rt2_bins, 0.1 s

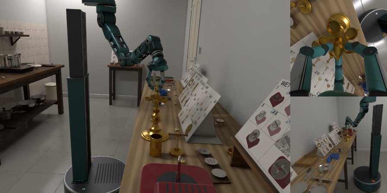R 376 -465 281, 0 -1 -100, -37 93 -1, 30, tips 0 -23 153, 21 12 152, -20 11 153. Base. Camera 194 -1569 535, 10 96 -26, 99 -10 4

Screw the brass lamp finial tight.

0 128 128 128 128 127 119 209 128 128 128 128 128 127 128 128 128 128 128 128
